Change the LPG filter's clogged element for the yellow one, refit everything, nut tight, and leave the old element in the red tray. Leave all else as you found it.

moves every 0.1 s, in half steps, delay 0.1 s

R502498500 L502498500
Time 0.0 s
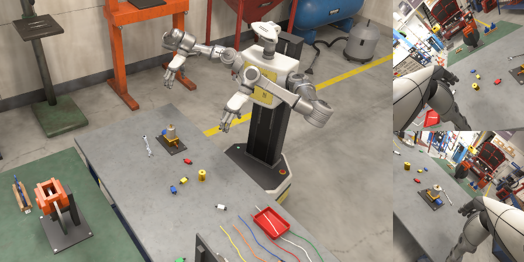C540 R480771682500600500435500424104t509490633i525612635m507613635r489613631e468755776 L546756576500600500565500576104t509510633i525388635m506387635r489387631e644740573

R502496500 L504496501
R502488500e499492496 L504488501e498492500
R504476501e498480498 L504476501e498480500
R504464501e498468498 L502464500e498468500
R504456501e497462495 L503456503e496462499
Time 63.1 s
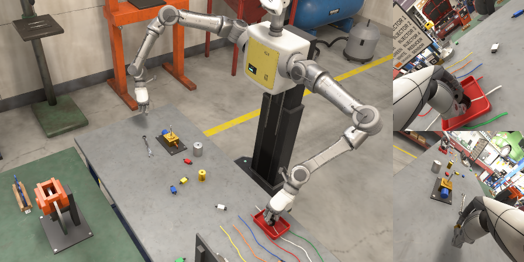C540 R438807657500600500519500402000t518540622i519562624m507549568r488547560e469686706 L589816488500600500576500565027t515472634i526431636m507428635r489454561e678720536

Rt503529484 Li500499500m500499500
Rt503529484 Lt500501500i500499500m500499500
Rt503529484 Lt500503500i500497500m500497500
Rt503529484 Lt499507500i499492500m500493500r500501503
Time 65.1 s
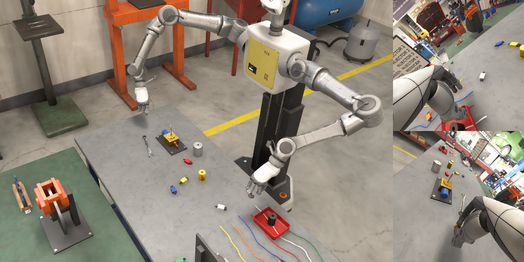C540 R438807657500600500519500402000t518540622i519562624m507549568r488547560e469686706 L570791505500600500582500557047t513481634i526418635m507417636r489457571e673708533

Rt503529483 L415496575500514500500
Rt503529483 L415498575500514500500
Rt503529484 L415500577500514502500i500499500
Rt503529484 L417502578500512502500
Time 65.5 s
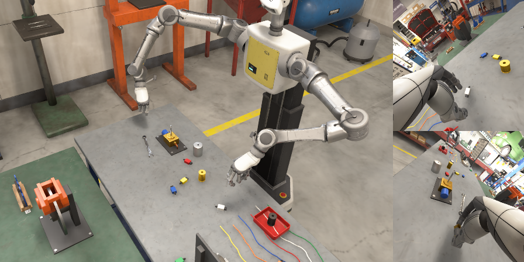C540 R438807657500600500519500402000t518540622i519563624m507549568r488547560e469686706 L552791521501600500588500548048t513481634i526418635m507417636r489457571e661722529

Rt503529484 L417504576502512500500
Rt503529483 L418512574500512500500e407556493
Rt503529483 L418524572500512500500e408558500
Rt503529483 L423536571500510502500e412564509
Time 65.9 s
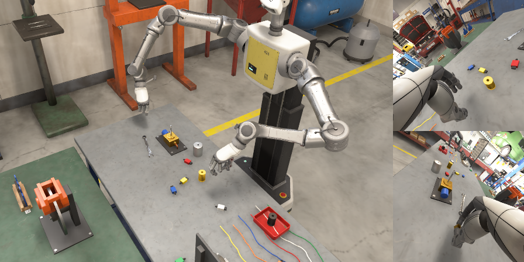C540 R438808657500600500519500402000t518540622i519563624m507549568r488547560e469686706 L534793536500600500592500540048t513481634i526417635m507417636r489457571e644734527

Rt503529484 L430542564500508502500
Rt503529484 L445542553
Rt503529484 L461534538500504500500
Rt503529483 L481520520
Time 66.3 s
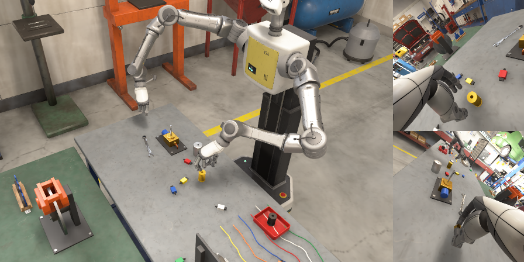C540 R438808657500600500519500402000t518540622i519563624m507549568r488547560e469685706 L519801549500600500594500535048t513481634i526417635m507417636r489457571e628747529

Rt503529483
Rt503529483
Rt503529484
Rt503529484 L502498500
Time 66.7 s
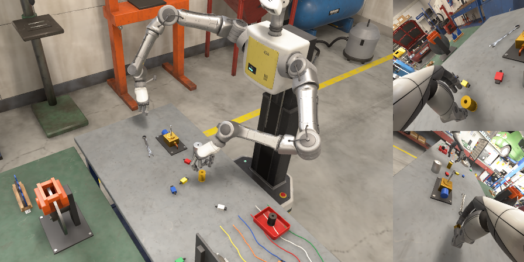C540 R438808657500600500519500402000t518540622i519563624m507549568r488547560e469685706 L516804552500600500594500533048t513481634i526417635m507417636r489457571e625749531

Rt503529484
Rt503529483 L500498500
Rt503529483 L500500498
Rt503529483
Rt503529484
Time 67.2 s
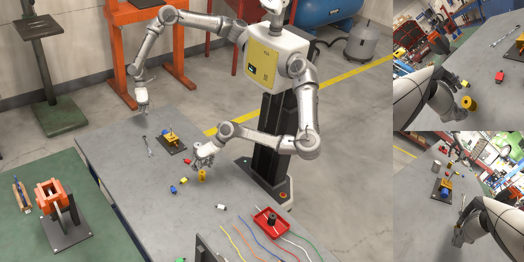C540 R438808657501600500519500402000t518540622i519563624m507549568r488547560e469686706 L516804551500600500594500534048t513481634i526417635m507417636r489457571e625750531

Rt503529484
Rt503529484
Rt503529483 L502506500
Rt503529483 L502522500
Rt503529483 L502538500
Rt503529484 L502544502
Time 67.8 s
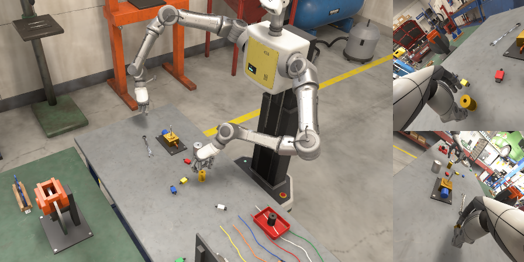C540 R438808657500600500519500402000t518540622i519563624m507549568r488547560e469686706 L516807551500600499594500534048t513481634i526417635m507417636r489457571e625751531

Rt503529484 L502544502
Rt503529483 L500542502
Rt503529483 L500532500
Rt503529483 L502514500
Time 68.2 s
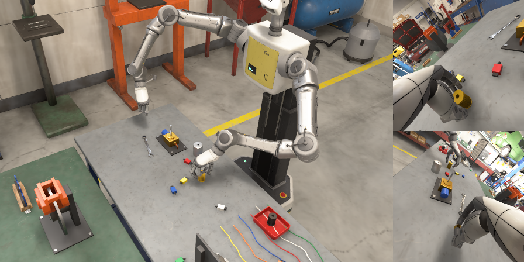C540 R438808657500600500519500402000t518540622i519563624m507549568r488547560e469686706 L516817551501600500594500533048t513481634i526417635m507417636r489457571e625756534

Rt503529483
Rt503529483
Rt503529484 Lt501496500i500503500m500504500
Rt503529484 Lt501494500i500505500m500505500
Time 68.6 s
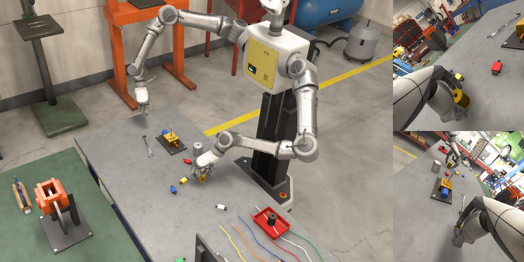C540 R438808657500600500519500402000t518540622i519563624m507549568r488547560e469686706 L516818551500600500594500533048t513481634i526417635m507417636r489457571e625758534

Rt503529484 Lm500505500
Rt503529483 Lt501495500i500505500m500505500
Rt503529483 Lt501496500i500505500m500505500
Rt503529483 Lt501496500m500505500
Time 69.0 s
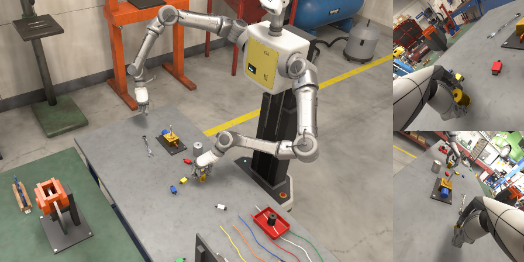C540 R438808657501600500519500402000t518540622i519563624m507549568r488547560e469686706 L516818551500600500594500534035t514475634i526423635m507424636r489457571e625758534

Rt503529484 Lt501496500i500505500m500505500
Rt503529484 Lt501496500i500505500m500505500
Rt503529484 Lt500500499i500505500m500501500
Rt503529483 Lt500496499i500501500m500502499
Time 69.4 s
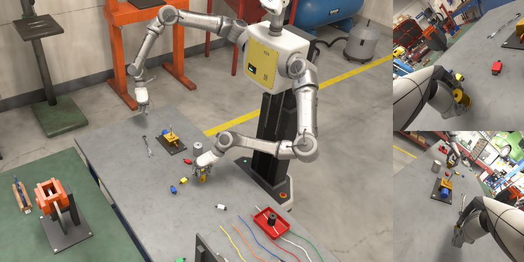C540 R438808657501600500519500402000t518540622i519563624m507549568r488547560e469686706 L516818551500600500594500534028t515473635i526428636m507429636r489457571e625758534

Rt503529483 Lt501491498i499501499m500503498r500500499
Rt503529483 Lt501488498i499502499m500504498r500500497
Rt503529484 Lt501491498
Rt503529484 Lt501492498i500504499r500500497
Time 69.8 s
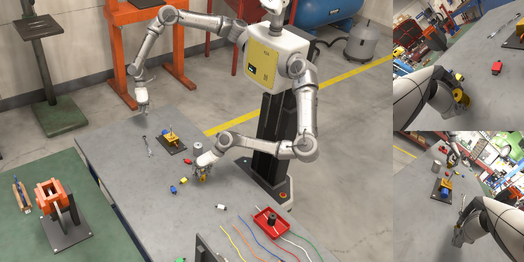C540 R438808657501600500519500402000t518540622i519563624m507549568r488547560e469686706 L516818551500600500594500534027t515471634i526427635m507428635r489457569e625758534

Rt503529484 Lt500492498m500505499r500500497
Rt503529483 Lt500492499i499505499r500500497
Rt503529483 Lt500491498r500500497
Rt503529484 L502486502t501491498m500505498r500499497
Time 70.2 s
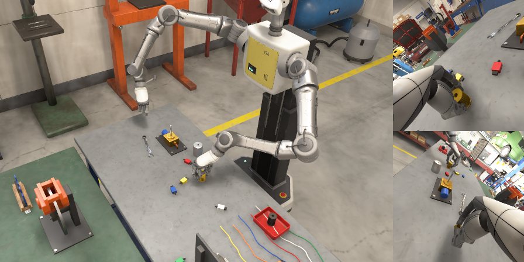C540 R438808657501600500519500402000t518540622i519563624m507549568r488547560e469686706 L516818551500600500594500534027t515471634i526428635m507429636r490457565e625758534

Rt503529484 L502464502t501490498r500499497e494476488
Rt503529484 L497438505t501490498r500499497e487464483
Rt503529483 L491416514t501490498r500499498e477458483
Rt503529483 L486402526t501489497e467456484
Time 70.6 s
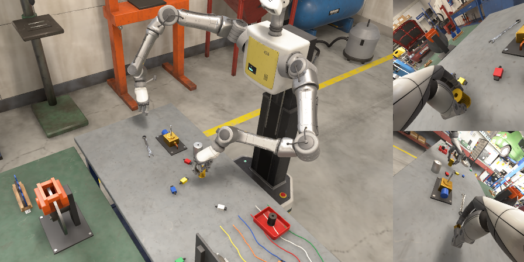C540 R438808657500600500519500402000t518540622i519563624m507549568r488547560e469686706 L515809552500600499594500534026t515471634i525428635m507429635r489455562e624754532

Rt503529484 L482396533t501488497i500505498m500505498r499498499e460454485
Rt503529484 L476404544500502500500t501489497
Rt503529484 L465414558500504500500t500489498i499506499m500506498
Rt503529484 L455436574500508500500t500489497
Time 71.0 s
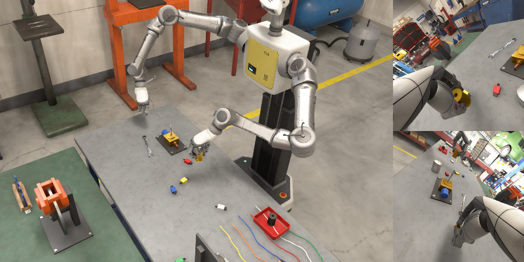C540 R438808657500600500519500402000t518540622i519563624m507549568r488547560e469686706 L511789559500600499594501533026t515471634i526428635m507429635r489453560e617745529

Rt503529484 L448460585500510500500t500489497
Rt503529484 L444482592500512498500t500489497
Rt503529484 L444492594502512500500t500489497e408506537
Rt503529483 L444498594502512500500t500489497
